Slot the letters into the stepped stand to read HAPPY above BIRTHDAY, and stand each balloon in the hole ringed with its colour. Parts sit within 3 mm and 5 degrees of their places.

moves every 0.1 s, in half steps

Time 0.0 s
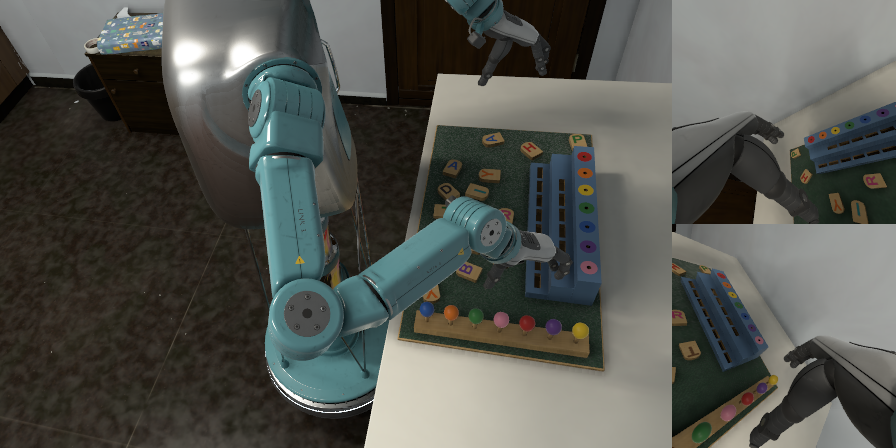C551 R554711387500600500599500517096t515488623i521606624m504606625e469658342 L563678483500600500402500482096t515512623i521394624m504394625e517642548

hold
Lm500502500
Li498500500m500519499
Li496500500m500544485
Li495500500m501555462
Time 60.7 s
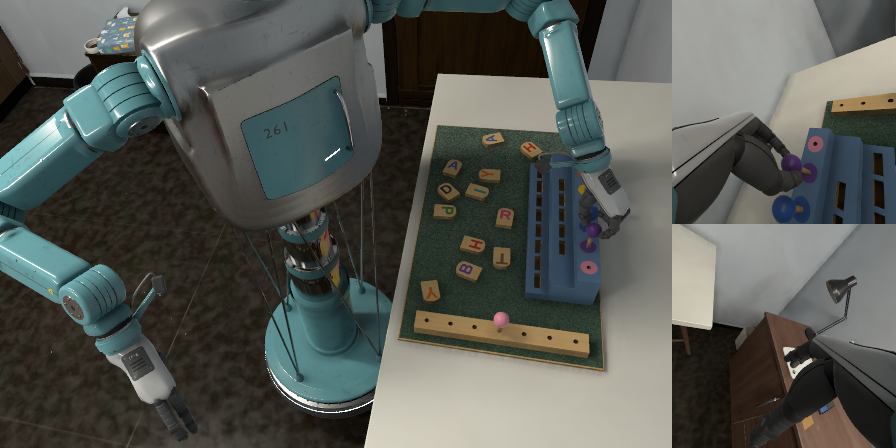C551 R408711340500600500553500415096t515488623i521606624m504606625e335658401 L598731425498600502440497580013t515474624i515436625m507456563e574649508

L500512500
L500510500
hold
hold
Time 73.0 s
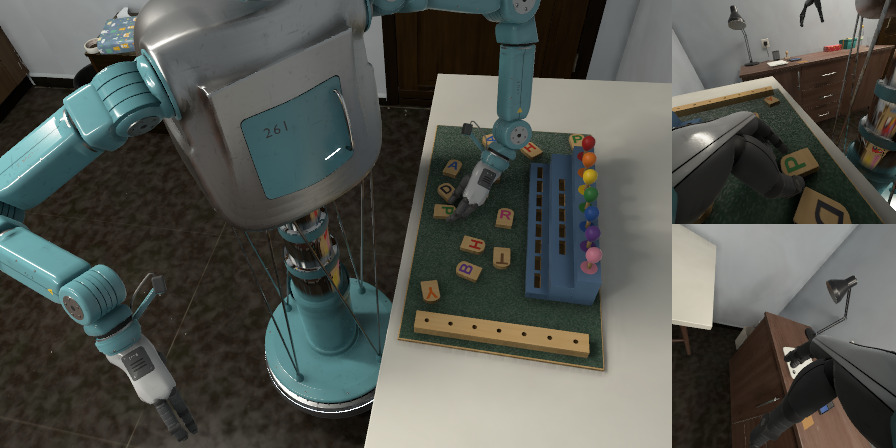C551 R408711340500600500553500415096t515488623i521606624m504606625e335658401 L536763471446584511519500598025t515481624i515425626m506457574e567661521

hold
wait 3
Lt500495500i500506500
L500502500
Lt500495500i500506500
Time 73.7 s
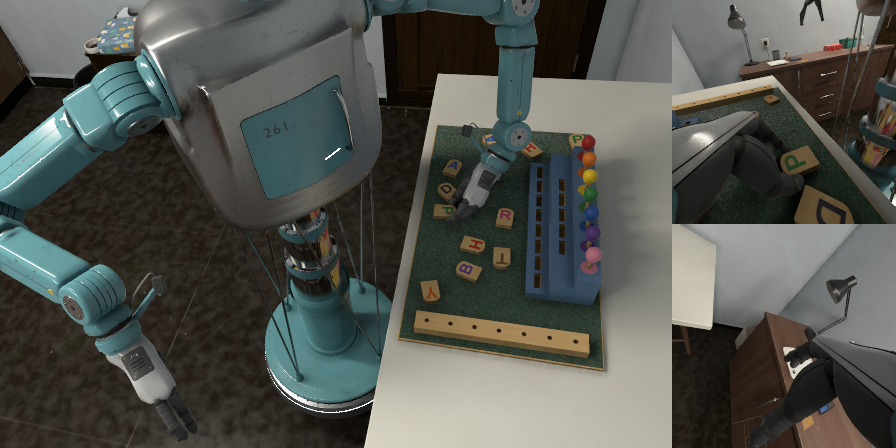C551 R408711340500600500553500415096t515488623i521606624m504606625e335658401 L536764470447584510519500598021t515478624i515428626m506457574e567662520

Lt500496500i500507499
Lt500498500i500505499
Lt500494499i501509498m500499498
Lt501488498i502513497m500500497
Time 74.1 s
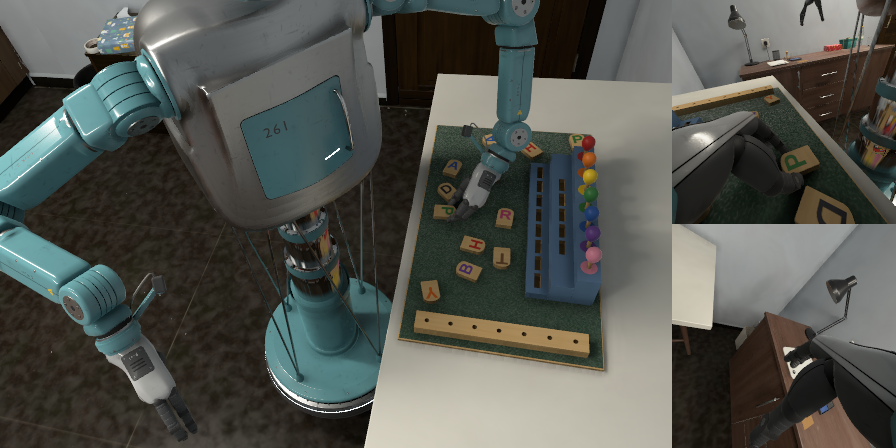C551 R408711340500600500553500415096t515488623i521606624m504606625e335658401 L536764470447584510519500598019t516477624i515430626m506457574e567662520

L500500500t501487497i502514497m500500497
L500484500498500498500t500486497i501514497m500500497
L502466498497500492500t500489497i501512497m500500497
L517454490491500473500t500493498i501508498m500500497
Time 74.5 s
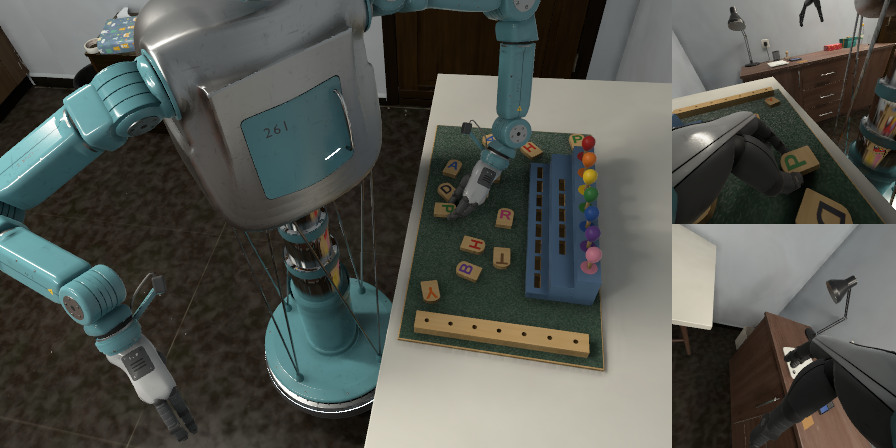C551 R408711340500600500553500415096t515488623i521606624m504606625e335658401 L536761470449585510519500598018t515477624i515431626m506457570e568659522

L531450480486498454500t500494499i501507499m500500497
L548450472483498441500m500500497
L559454465482498437500m500500497
L561464466483498443500m500499498
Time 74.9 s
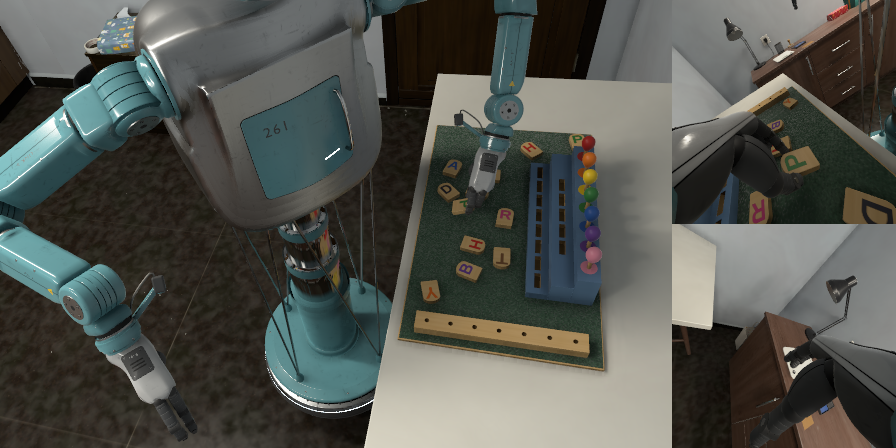C551 R408711340500600500553500415096t515488623i521606624m504606625e335658401 L547751465485599500519503598019t515478624i515431626m506457566e568647529

L555472469484498452500
L561474464483498447500t501492498i501508498m500499499
L574470455482496437500t501493499i501507499
L585472451479496431500
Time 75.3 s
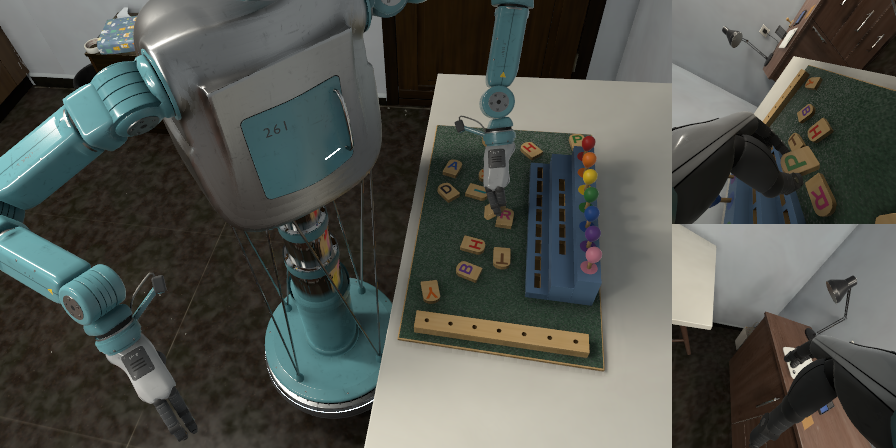C551 R408711340500600500553500415096t515488623i521606624m504606625e335658401 L561746457524596489519507598019t515477624i515431626m506455565e567645531

L589476449479498429500e495536495
L587484451479498429500t501491499i501509498e493552489
L582492458481496431500t501490498i501510497m500500499e490564485
L567500462481496441500t501489498i501512497e488564480
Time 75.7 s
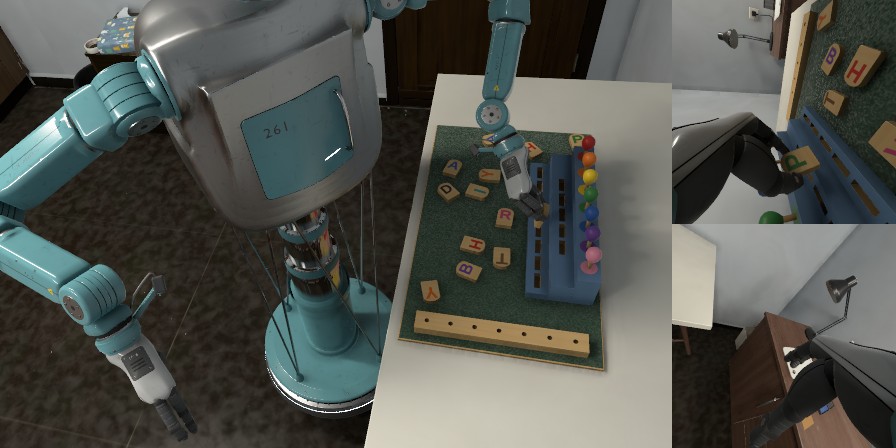C551 R408711340500600500553500415096t515488623i521606624m504606625e335658401 L581741447567570478522510597019t516477625i515431626m506455564e566655529

L550512474487498458500t500487497i501512497m500500499
L530512486493500477500t501486497i502513497
L513508496t501488497i502511497m500500499
Lt500492498i501507498
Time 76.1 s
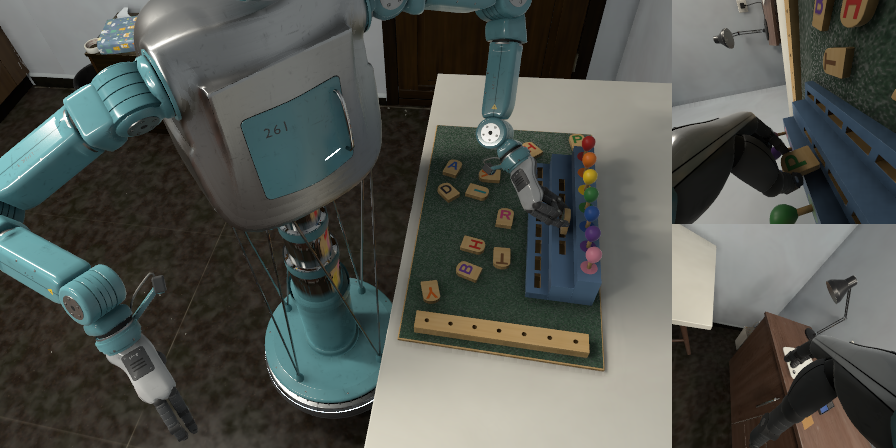C551 R408711340500600500553500415096t515488623i521606624m504606625e335658401 L589742443580554474523512597019t515477624i516431626m506455563e564662526

Lt500494499i500506499m500500501
hold
hold
L500500500m500500501
hold
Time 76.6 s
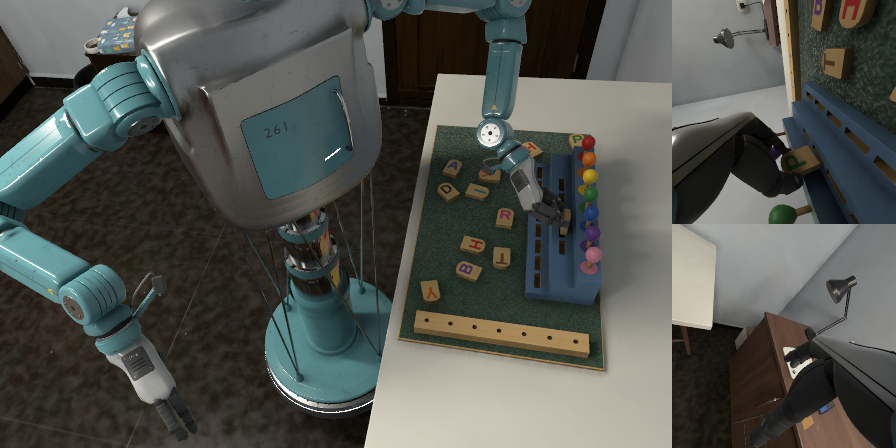C551 R408711340500600500553500415096t515488623i521606624m504606625e335658401 L589742443580554474523512597019t515477624i515431626m506455565e564662526

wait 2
L500504500
L500506500502498500500
L500508500
L500506500
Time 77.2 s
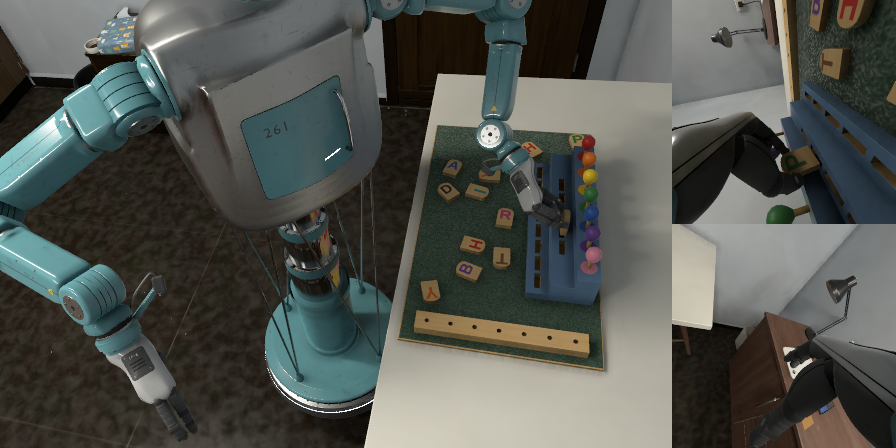C551 R408711340500600500553500415096t515488623i521606624m504606625e335658401 L589743443580555476522511597019t515477624i515431626m506455565e564663526

L500506502
L500504502504500499500
L500506500508500497500
L499508496513500496500
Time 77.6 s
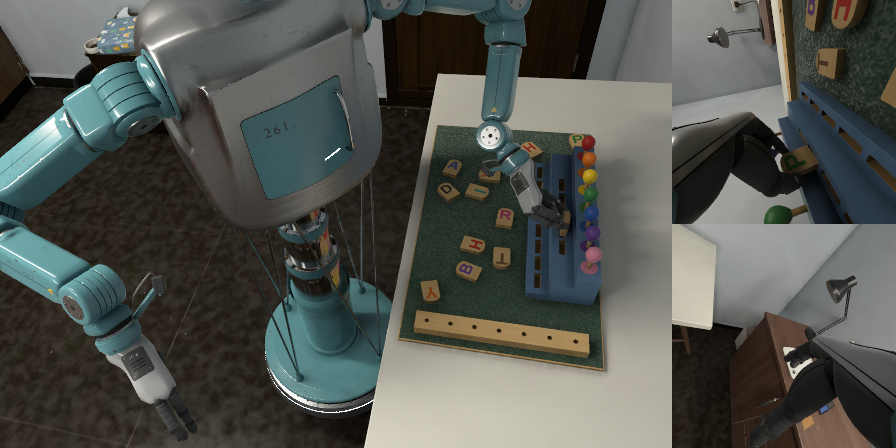C551 R408711340500600500553500415096t515488623i521606624m504606625e335658401 L589744443581555477522508597019t515477624i515430626m506455565e564664525

L497510494514500498500
L497510494512500498500
L499508496
hold
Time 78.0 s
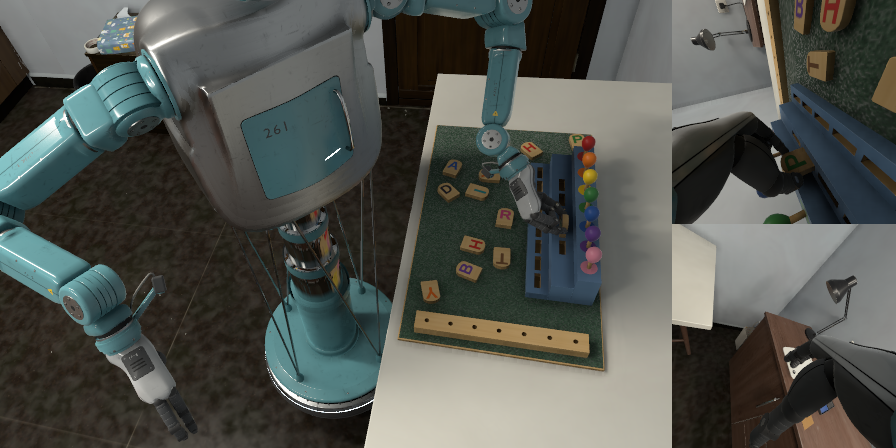C551 R408711340500600500553500415096t515488623i521606624m504606625e335658401 L589746442582555481522500597019t515477624i515430626m506455565e564665524

hold
L500500500t500495499i501506499
L500502500t500498500i501503500
Lt500501500i500499500
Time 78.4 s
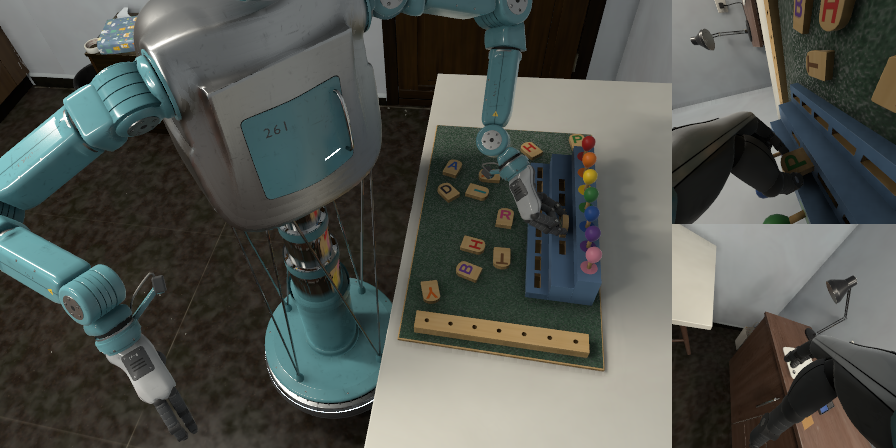C551 R408711340500600500553500415096t515488623i521606624m504606625e335658401 L589746442582555481522500597020t515477624i515430626m506455565e564665524

L500498500t500501500
L492482503t500502500i500498500
L485464506502502498500t500502500i500498500
L484448514514516488500t500503500i500497500
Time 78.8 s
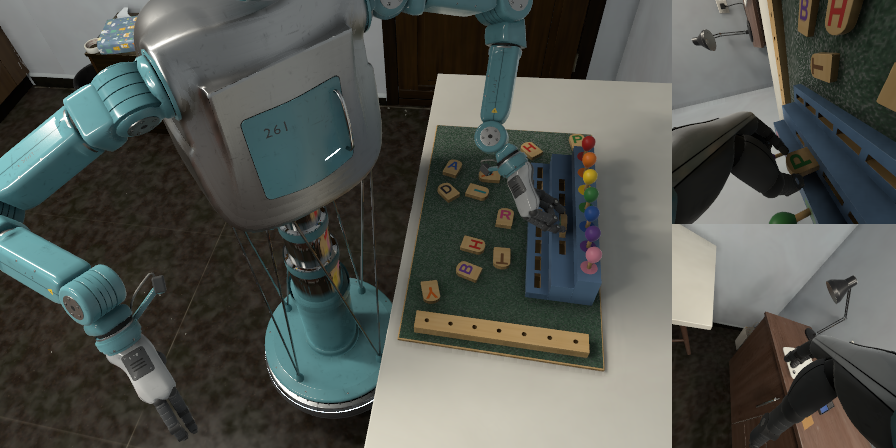C551 R408711340500600500553500415096t515488623i521606624m504606625e335658401 L587743443582554481523499597023t515480625i515428626m506455565e565663525

L487440521523530475500t500501500i500497500m500501503
L496444532533540464500m500500506
L505454539536544458500i500500499m500501507
L512464546538548457500m500500506
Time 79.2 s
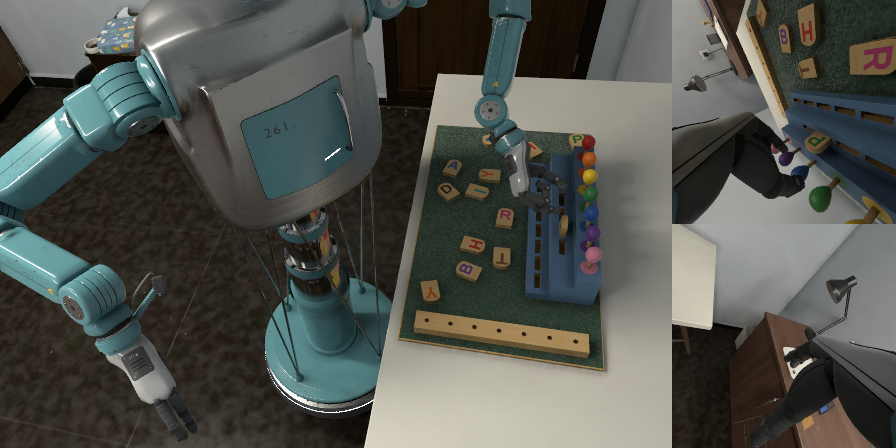C551 R408711340500600500553500415096t515488623i521606624m504606625e335658401 L586731448586540470543472586025t515481625i515426626m506456570e567649530

L515472552540548459500
L519480555540548459500m500500502
L523486557538548459500
L524490560538548457500
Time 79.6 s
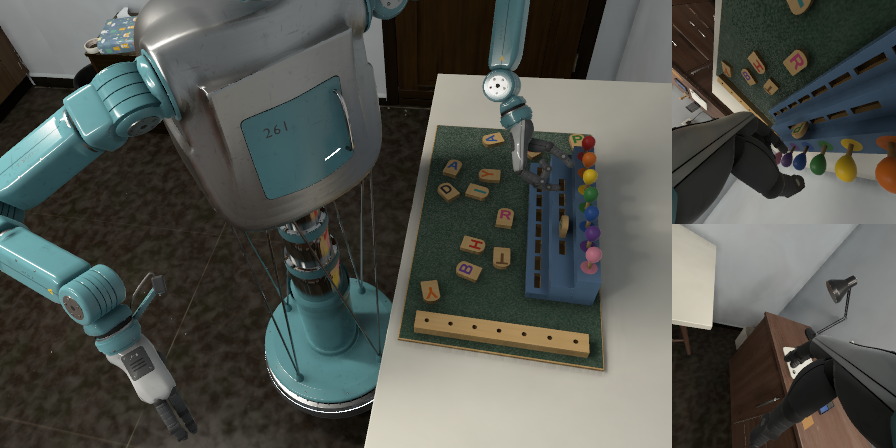C551 R408711340500600500553500415096t515488623i521606624m504606625e335658401 L589726459582527449554437555024t515481625i515426625m506456574e567635534

L526492560540548457500
L530496560540548457500
L532498563538548459500
L532502563538546459500
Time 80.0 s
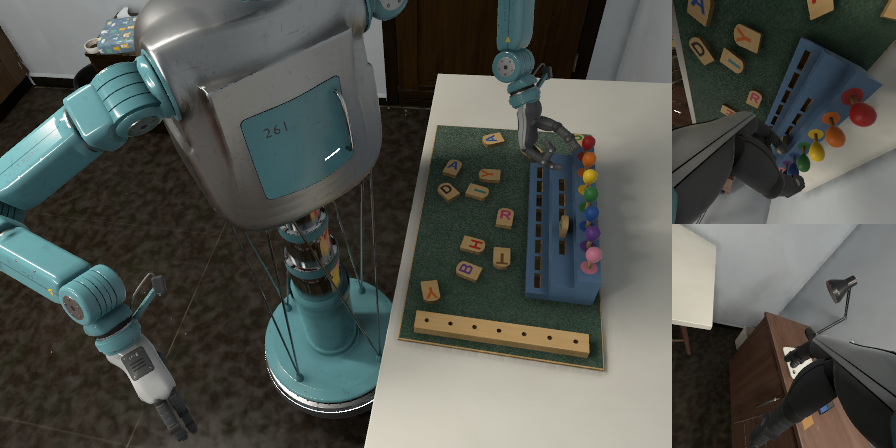C551 R408711340500600500553500415096t515488623i521606624m504606625e335658401 L594724469570521432546413520024t515481625i515426625m506457574e565626536

L532504563538546459500
L534506563540548457500
L534506563540548457500
L536508561538546457500
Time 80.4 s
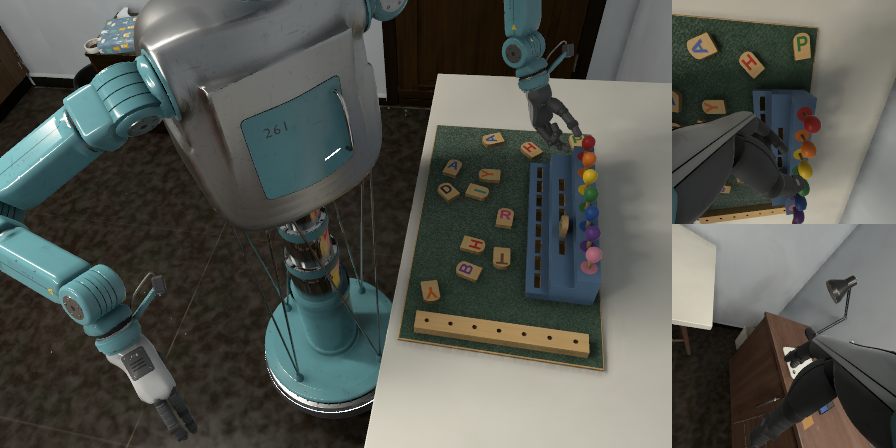C551 R408711340500600500553500415096t515488623i521606624m504606625e335658401 L600725483547525416513403478024t515481625i515426625m506457574e565621535

L534512561538546459500
L534514561538548459500
L536516561540548457500
L535520559540546457500
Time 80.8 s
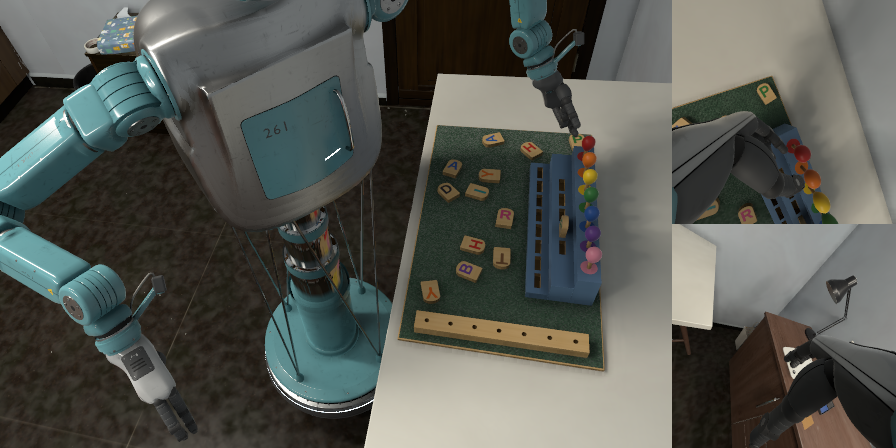C551 R408711340500600500553500415096t515488623i521606624m504606625e335658401 L606729496527539412473415455024t515481625i515426625m506457574e565622535

L535522557538546457500
L533526557538548459500
L533528555540548459500
L531532553540548457500
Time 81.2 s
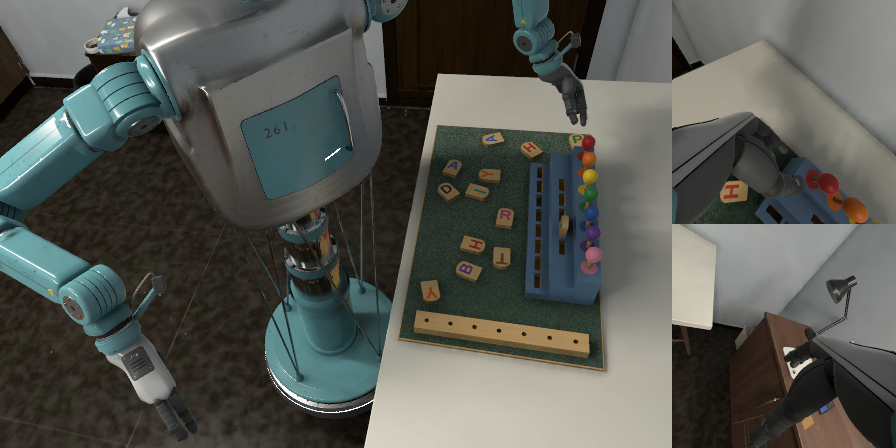C551 R408711340500600500553500415096t515488623i521606624m504606625e335658401 L613735508512557419435443451024t515481625i515426625m506457574e566627535

L532536551540548457500
L528544548538548457500
L527550544538546457500
L521558539538544459500
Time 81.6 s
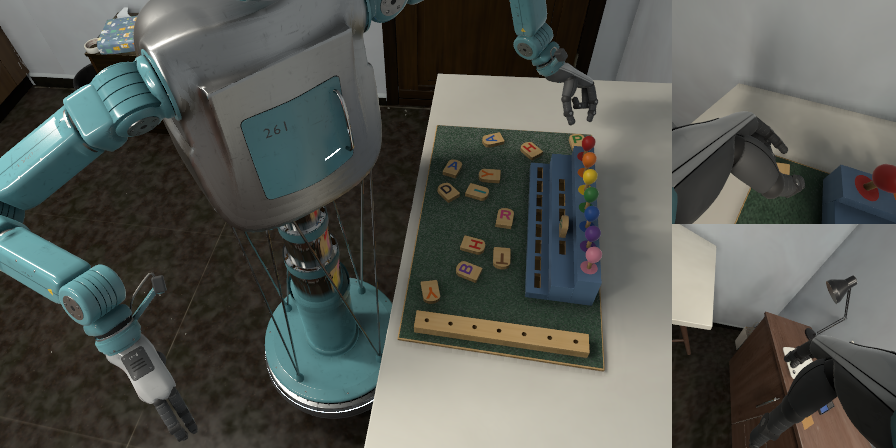C551 R408711340500600500553500415096t515488623i521606624m504606625e335658401 L618744519506575434408479467024t515481625i515426625m506457574e566639536

L520562533533540464500
L511562522521526477500
L507552511509510489500
L504530503
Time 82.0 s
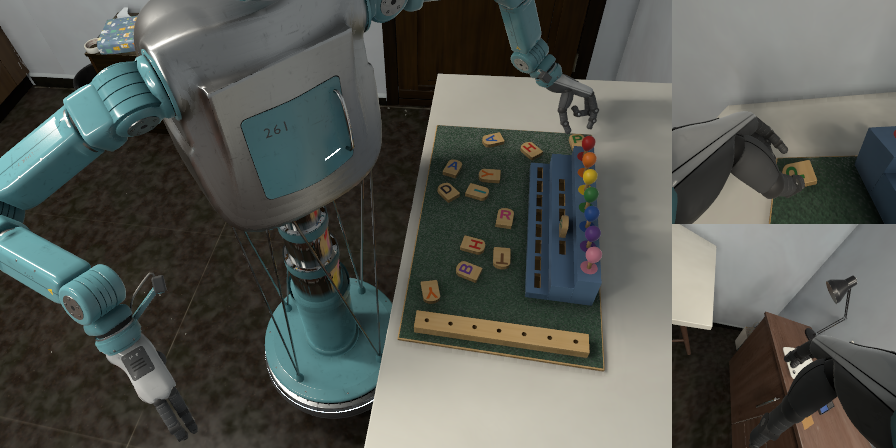C551 R408711340500600500553500415096t515488623i521606624m504606625e335658401 L621756524508584446401500485024t515481625i515426625m506457574e562655535

hold
hold
hold
hold
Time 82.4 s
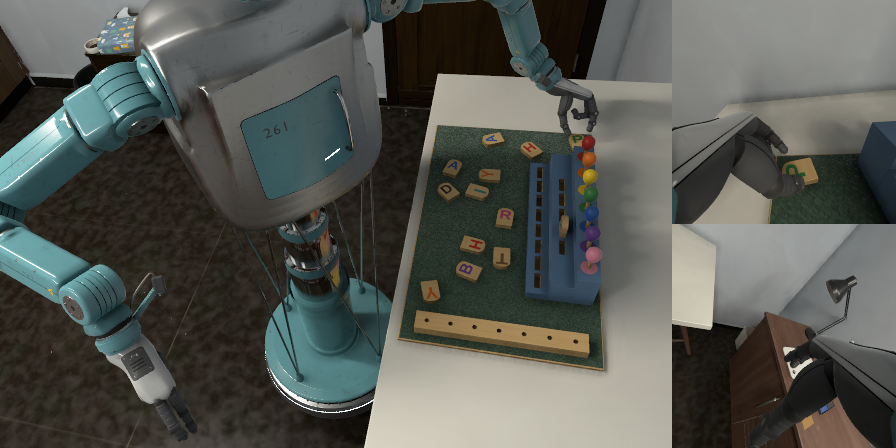C551 R408711340500600500553500415096t515488623i521606624m504606625e335658401 L621758524509584446401500484024t515481625i515426625m506457574e562657535

L500514502t500502500i500498500
L500526502
L500530500
L500526500
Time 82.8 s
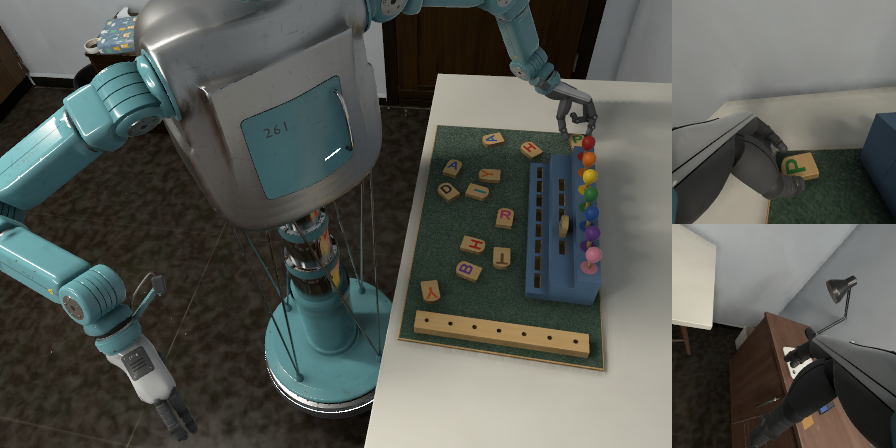C551 R408711340500600500553500415096t515488623i521606624m504606625e335658401 L621762524509584446401500484027t515482625i515424625m506456574e560662534

L500516500
L500506500
hold
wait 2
L500502500t500494500i500504500
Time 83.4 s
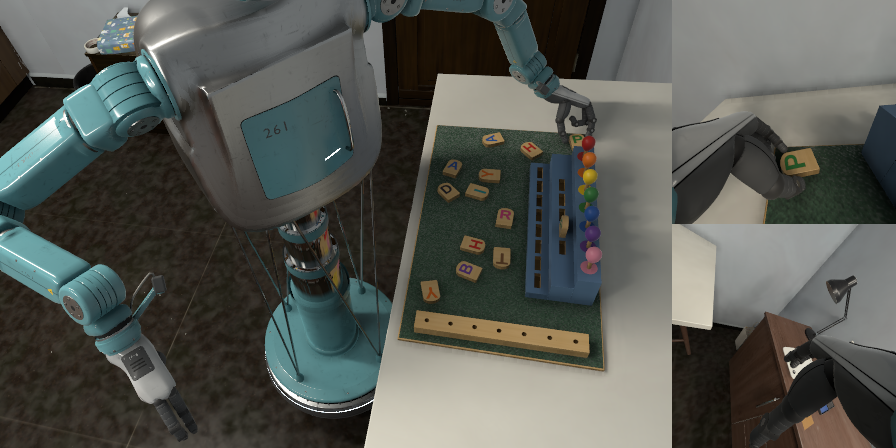C551 R408711340500600500553500415096t515488623i521606624m504606625e335658401 L621764524509584446401500484027t515482625i515424625m506456574e559665534

hold
Li500504501
L502502500t499495499i500504500
Lt499495500i500505500
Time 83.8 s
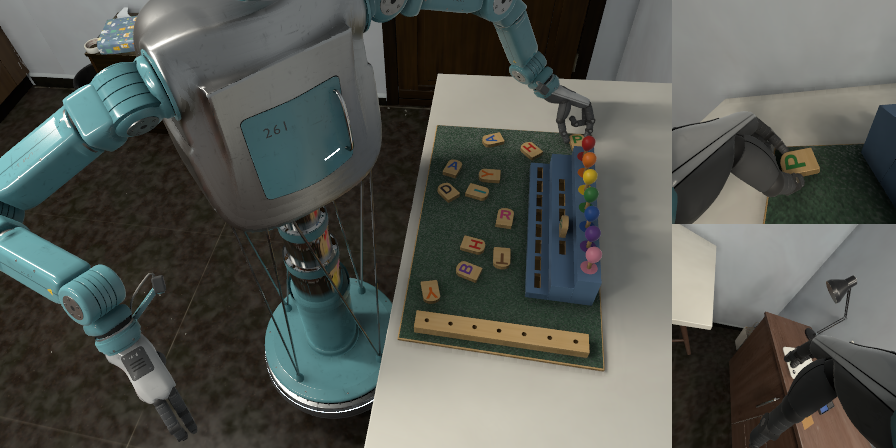C551 R408711340500600500553500415096t515488623i521606624m504606625e335658401 L621764524509584446401500484021t516478625i515428626m506456574e559665534

Lt499500500i500502500
Lt500495499i501506499
L500500500t500490498i501511498m500500497
L500486500t500486497i501514497
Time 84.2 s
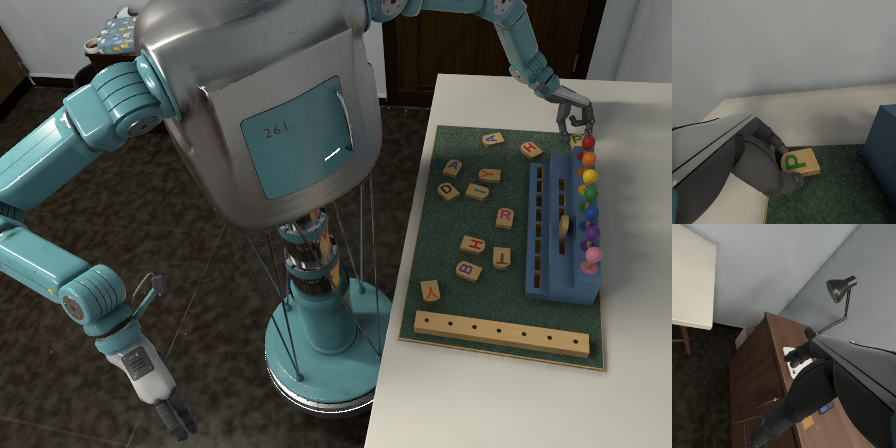C551 R408711340500600500553500415096t515488623i521606624m504606625e335658401 L621764524509584446401500484019t516477625i515430625m506456572e559665534

L500466500498498502500t500488497i501511497m500500497
L498436498487488510500t500493499i501506499m500500497
L495412493475476519500t500494499i501505499m500500497
L492406487464464528500m500500497
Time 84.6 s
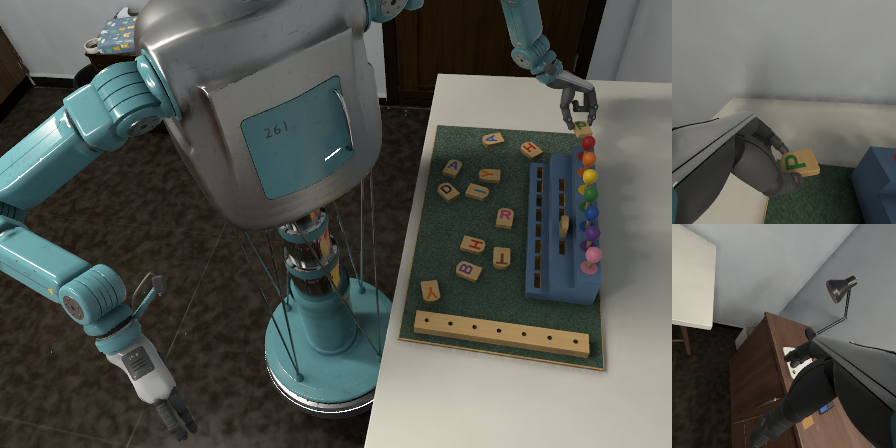C551 R408711340500600500553500415096t515488623i521606624m504606625e335658401 L621749523509578438404489473019t515477624i515430625m506456569e563651536

L486412482455458534500t501492498i501507498m500500497
L483424478453454538500t501491498i501509498m500500497
L481434475452454540500t501490498i501510498m500500497
L480442471454454540500t501489498i502511498m500500497
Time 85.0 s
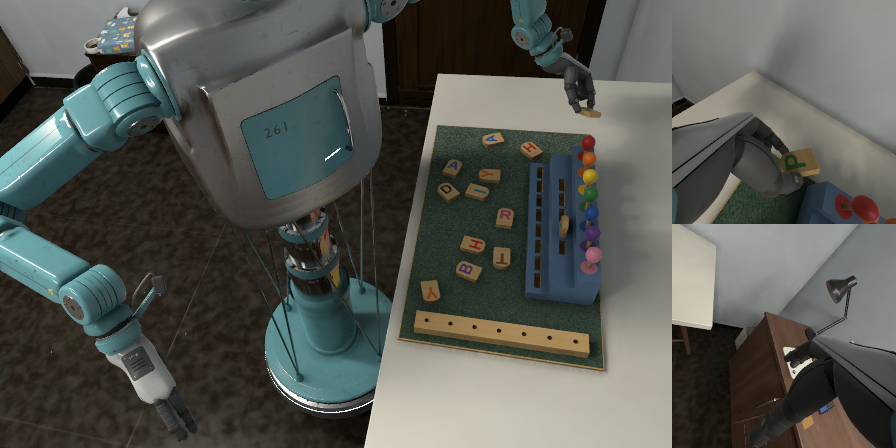C551 R408711340500600500553500415096t515488623i521606624m504606625e335658401 L617733518515556419425453454018t515477624i515430625m507456565e566633535

L478448467454454540500t501487497i502513497m500499498
L477454463454454540500t501491498i501509498e494448499
L477458461454454540500t500493499i500507499m500499499
L475462460454456542500t500495499i500505499
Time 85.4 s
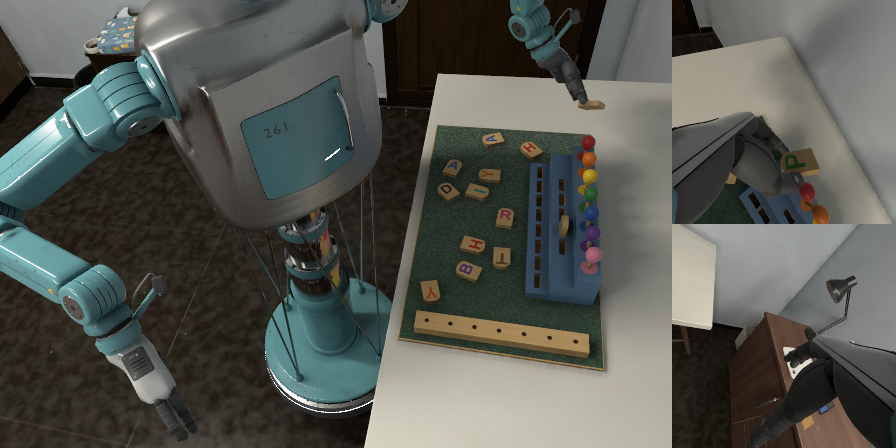C551 R408711340500600500553500415096t515488623i521606624m504606625e335658401 L613723510531534411458421455019t515477624i515430625m506455563e565622534

L473466460456456545500m500500501
L473470456456456545500
L474474454458456545500m500500502
L474476452458456545500
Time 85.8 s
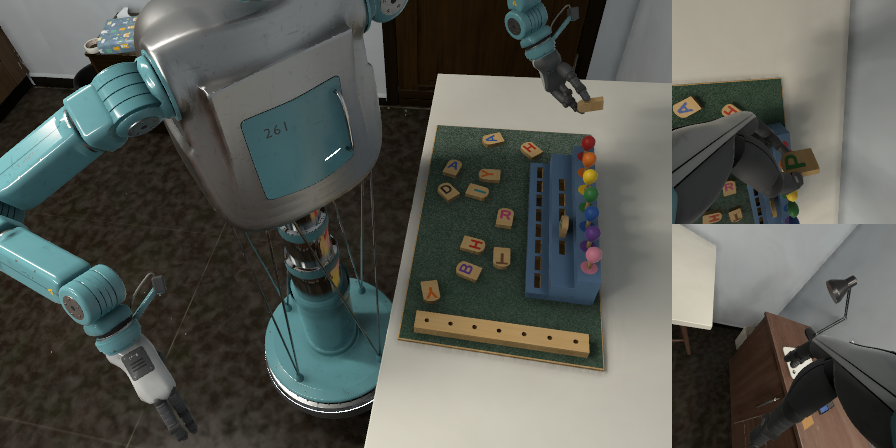C551 R408711340500600500553500415096t515488623i521606624m504606625e335658401 L609716501550520416498403476019t515477624i515430625m506455564e564615533

L472478452458456545500
L472480452456456545500
L472484450456458547500
L474486448458458547500
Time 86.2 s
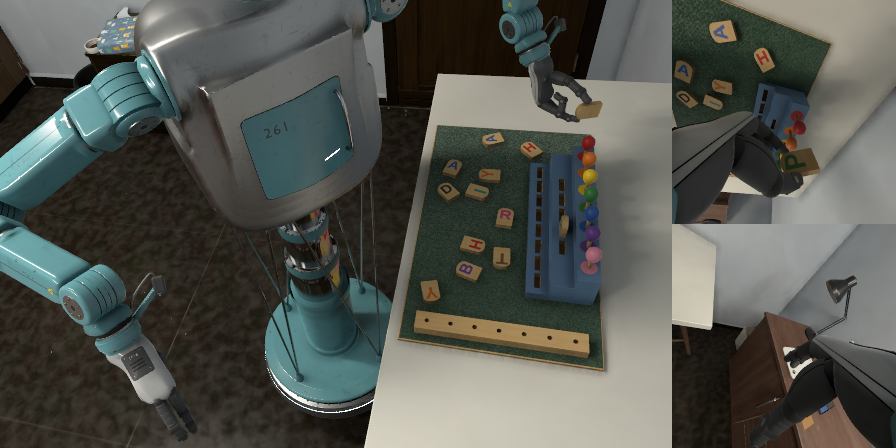C551 R408711340500600500553500415096t515488623i521606624m504606625e335658401 L604712491569515429532406512020t515477624i515430625m506455565e563611533

L474490448457460549500
L473492448457460549500
L473496446455460549500
L475500446456460547500
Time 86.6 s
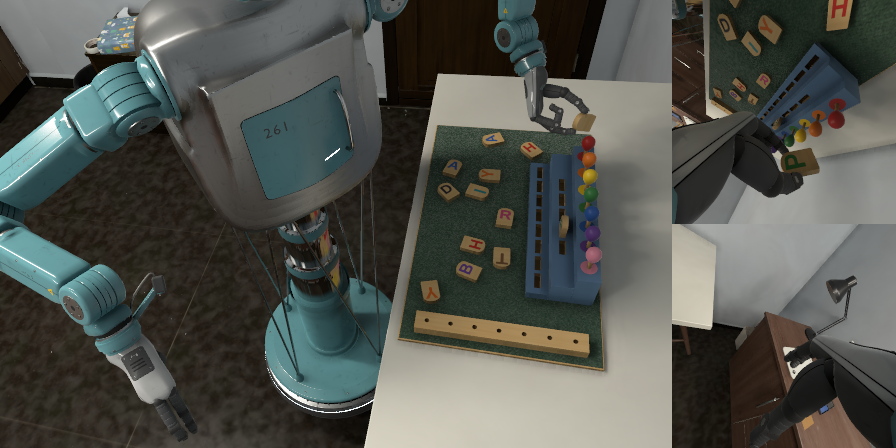C551 R408711340500600500553500415096t515488623i521606624m504606625e335658401 L599711480582521446551430551020t515477624i515430625m506455565e563612534

L475504444456462547500
L475510444455464549500
L475516444453464548500
L479524445452464546500
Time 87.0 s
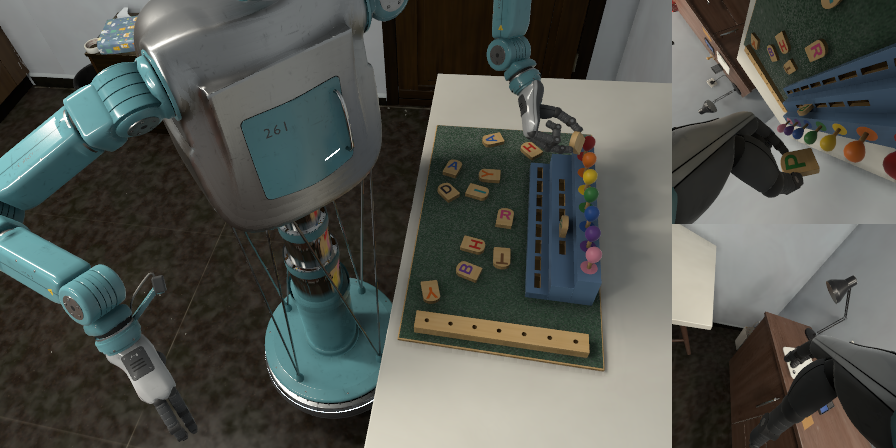C551 R408711340500600500553500415096t515488623i521606624m504606625e334658401 L594714469585534460550470581020t515477624i515430625m506455565e564620536

L481534445452466546500
L483548445452466546500
L487562448452468546500t501493499i501507499
L494582457457472539500t501492498i501508498m500500499
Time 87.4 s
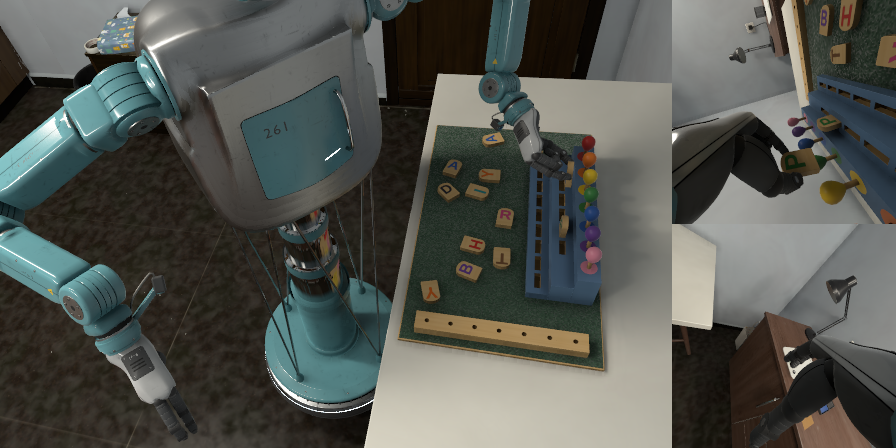C551 R408711340500600500553500415096t515488623i521606624m504606625e334658401 L591726458580548465531515594019t516477624i515430625m506455565e567639534

L498594466464480530500t501490498i502510498
L501584478480488517500t501489498i502511498m500500498
L503562490t501488498i502512498
L504534499t500487497i501512497
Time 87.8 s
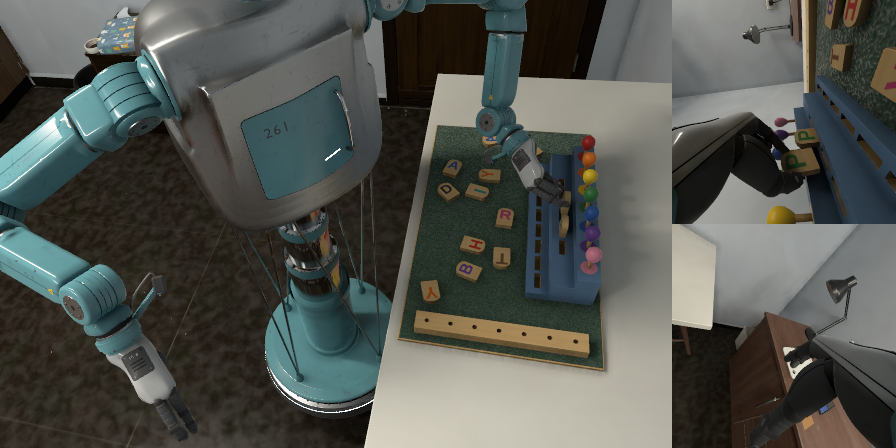C551 R408711340500600500553500415096t515488623i521606624m504606625e334658401 L592741454578552465522530593019t516476624i516430625m506455563e565658529

Lt500492498i500508498
L500500500t500495499i500505499
Lm500500501
Lm500500502
hold
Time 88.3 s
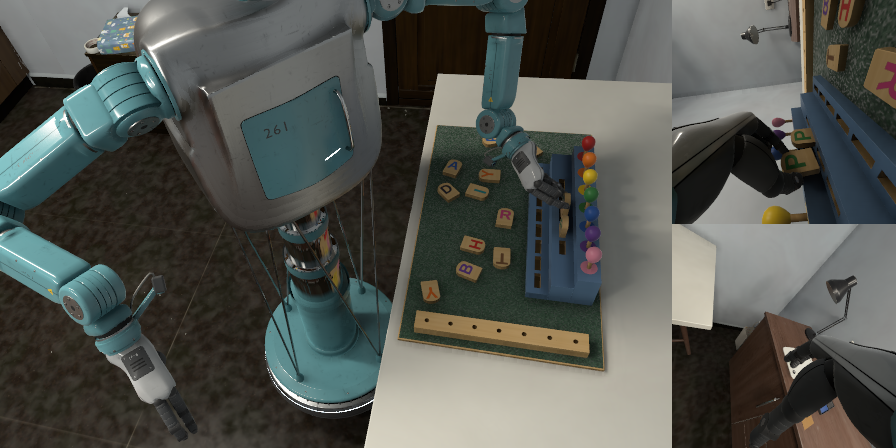C551 R408711340500600500553500415096t515488623i521606624m504606625e334658401 L592742454578552465522530593020t516477624i515430625m506455564e564659529

hold
L500502500
L498504502
L496508501
L498508502
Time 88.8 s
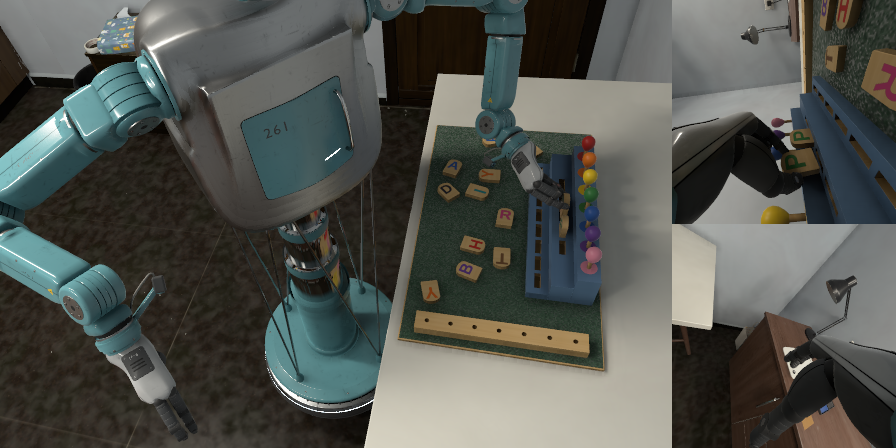C551 R408711340500600500553500415096t515488623i521606624m504606625e334658401 L592743455578552465522530593020t516477624i515430625m506455565e564660529

L500506502
L500504502502500498500
L500506500506500499500
L499508496510500497500
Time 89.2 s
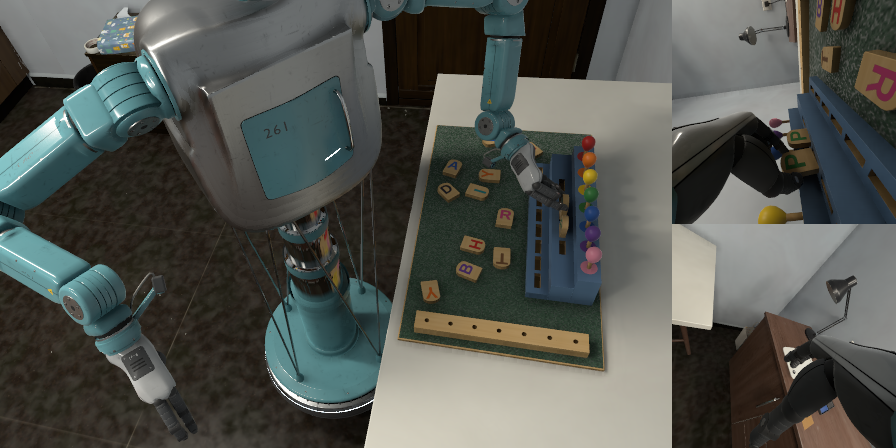C551 R408711340500600500553500415096t515488623i521606624m504606625e334658401 L591744455578552466522528593019t516477624i515429625m506455565e564661529

L499510494512500498500
L499510494
L501508496504500499500
L500506500
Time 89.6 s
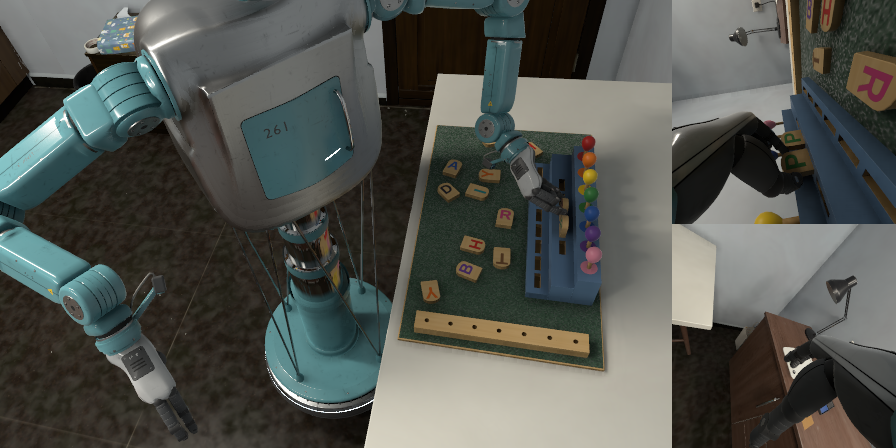C551 R408711340500600500553500415096t515488623i521606624m504606625e335658401 L591746454579553469522522595019t516477624i515430625m506455565e564662528

hold
hold
hold
hold
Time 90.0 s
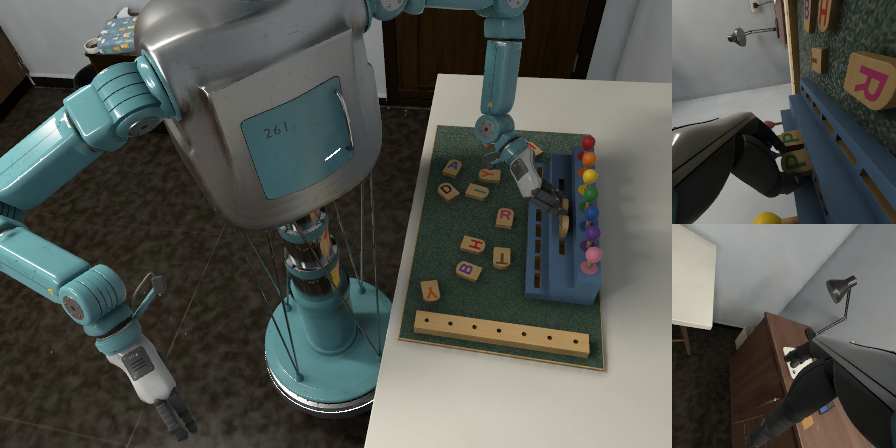C551 R408711340500600500553500415096t515488623i521606624m504606625e334658401 L591746454579553469522522595019t516477624i515430625m506455565e564662528

hold
Lt500497500i501503500
L502500502t500499500i500501500
L501498504t500501500i500499500
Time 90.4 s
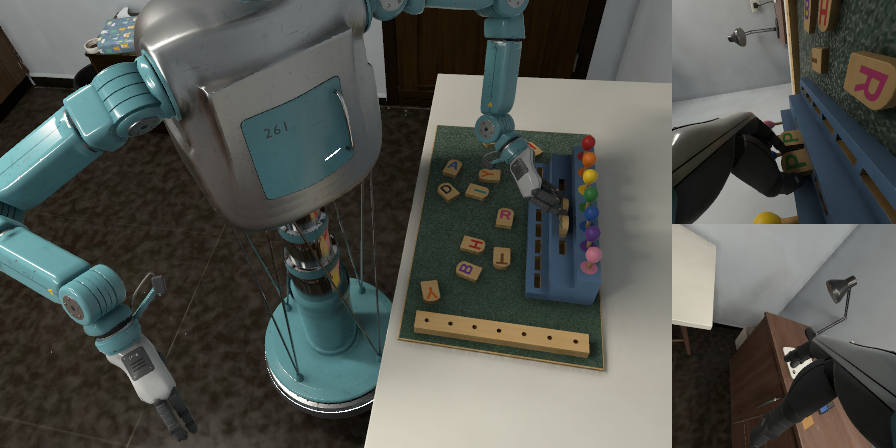C551 R408711340500600500553500415096t515488623i521606624m504606625e334658401 L592746454579553469523522595020t516477624i515429626m506455565e564662528

L499496504t500502500i500498500
L491482505t500502500i500498500
L483464506502500500500t500502500
L477444509514504498500i500499500m500501503
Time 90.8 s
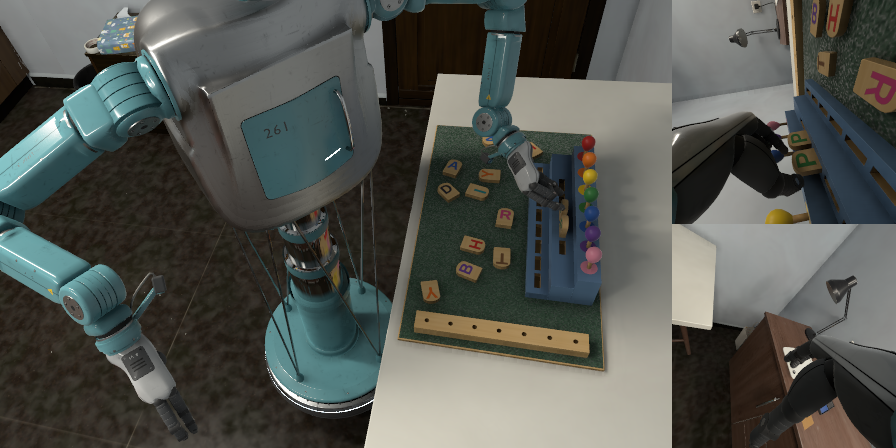C551 R408711340500600500553500415096t515488623i521606624m504606625e334658401 L590742455579553469522521595023t515479624i515427626m506455565e565658529

L474434513529508496500m500501505
L471438518541512493500m500500506
L469448524547518494500m500500506
L466458530549522496500
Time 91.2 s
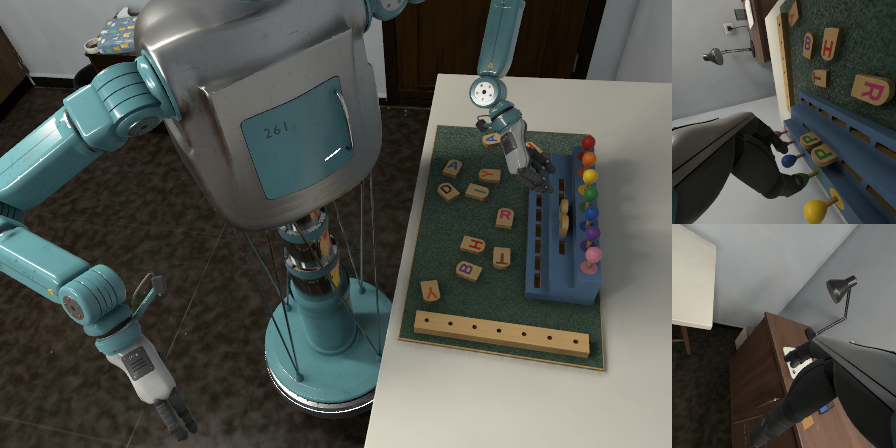C551 R408711340500600500553500415096t515488623i521606624m504606625e334658401 L583729460578558479533491594024t515480624i515426626m506456572e567641533

L465466536549524498500
L464474542548528500500m500500502
L462480545548532504500
L457486551547538508500
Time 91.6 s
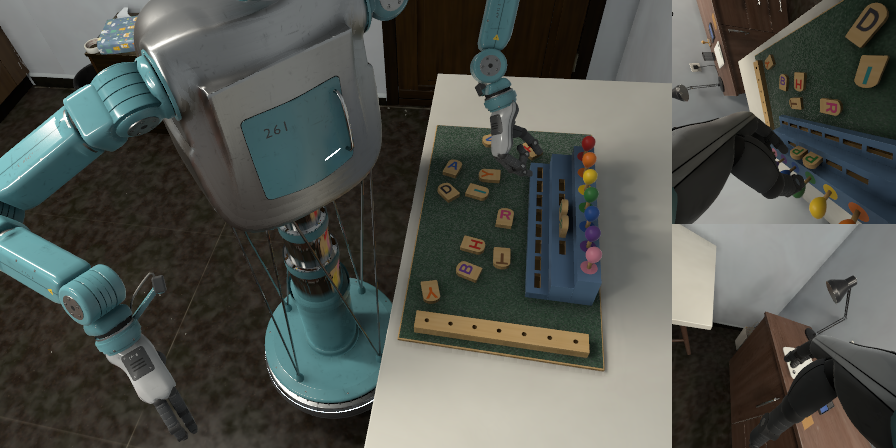C551 R408711340500600500553500415096t515488623i521606624m504606625e335658401 L575724469573566484551462577024t515480624i515426626m507456574e566625535

L454492559547546510500
L451500568544552516500
L448508574539558523500
L447518578530562530500
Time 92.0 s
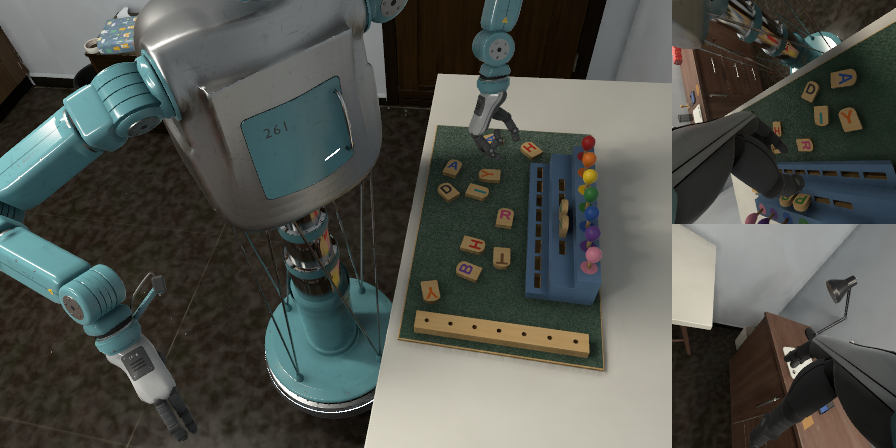C551 R408711340500600500553500415096t515488623i521606624m504606625e335658401 L563725483557580480580453538024t515480624i515426626m507456574e566610528

L449528580522564533500
L451540584511564538500
L453552585502562543500
L455566583490558545500
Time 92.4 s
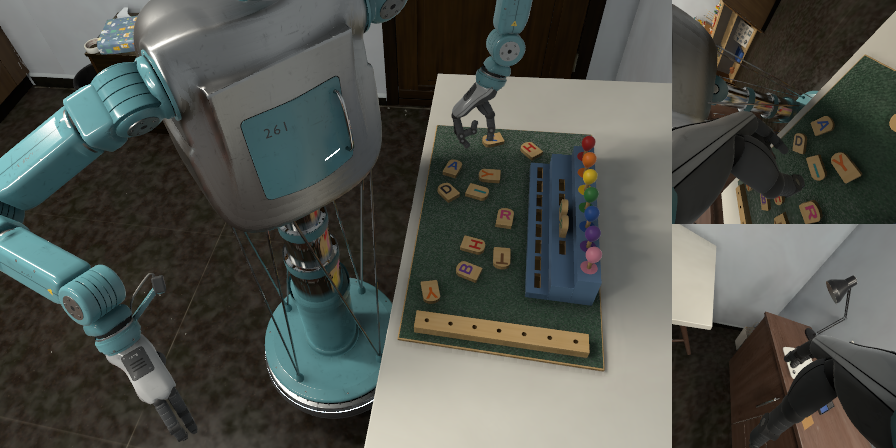C551 R408711340500600500553500415096t515488623i521606624m504606625e334658401 L551734498520592466597477495024t515480624i515426626m507456574e568612525

L460578577480554544500
L468588560475544539500
L476590545475532533500
L484580528485518520500
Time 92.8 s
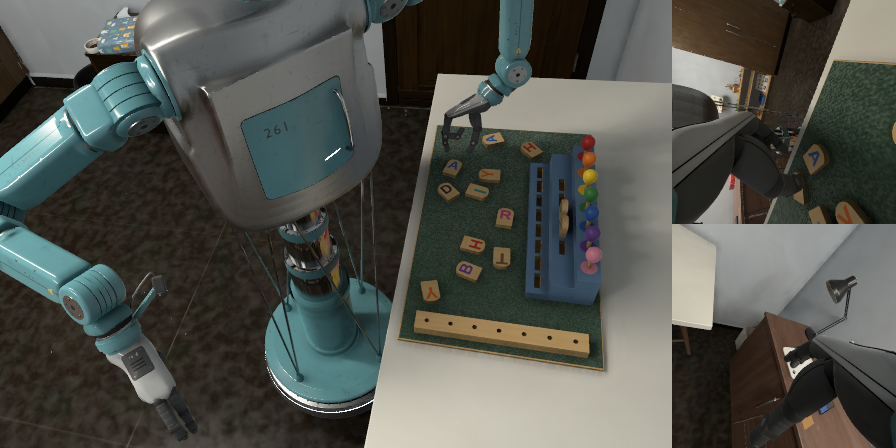C551 R408711340500600500553500415096t515488623i521606624m504606625e334658401 L543752509484585449595499470024t515480624i515426626m507456574e567637534

L490562513495508507500
L497534504
hold
hold
L500500500
